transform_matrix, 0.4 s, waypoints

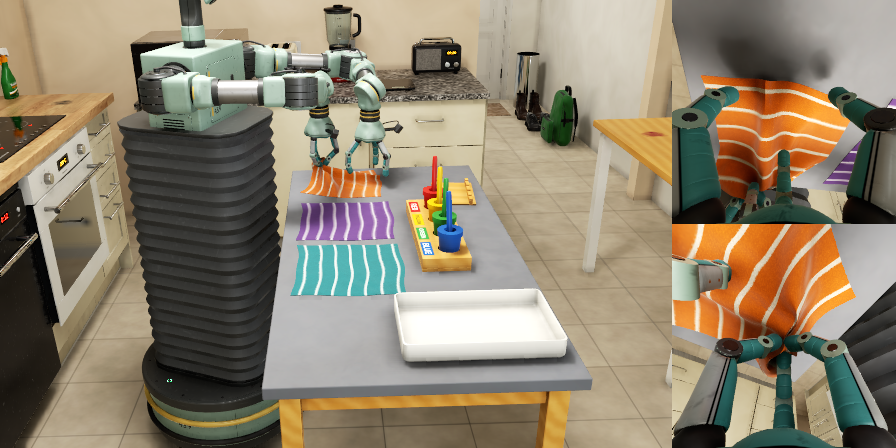R 335 157 63, 0 0 -100, -93 -38 0, 3, tips 0 -11 143, 7 4 142, -7 4 142. L 483 193 52, 0 0 -100, 90 -44 0, 110, tips 0 63 146, 55 -32 147, -54 -32 147. Base. Camera 1113 -1667 739, -34 85 -41, 93 36 -3
right matrix: 0.379 -0.925 0.001 0.335 -0.925 -0.379 0.003 0.157 -0.002 -0.002 -1.000 0.063; gripper: 0.003; thumb: 0.000 -0.011 0.143; index: 0.007 0.004 0.142; middle: -0.007 0.004 0.142
left matrix: 0.436 0.900 0.001 0.483 0.900 -0.436 -0.003 0.193 -0.002 0.002 -1.000 0.052; gripper: 0.110; thumb: 0.000 0.063 0.146; index: 0.055 -0.032 0.147; middle: -0.054 -0.032 0.147
base: 0.000 0.000 0.000

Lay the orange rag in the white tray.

right matrix: 0.378 -0.926 0.001 0.339 -0.926 -0.378 0.003 0.152 -0.002 -0.002 -1.000 0.080; gripper: 0.021; thumb: 0.000 0.012 0.128; index: -0.019 -0.011 0.119; middle: 0.019 -0.011 0.119
left matrix: 0.144 0.990 0.001 0.476 0.990 -0.144 -0.004 0.192 -0.004 0.002 -1.000 0.057; gripper: 0.109; middle: -0.054 -0.032 0.146
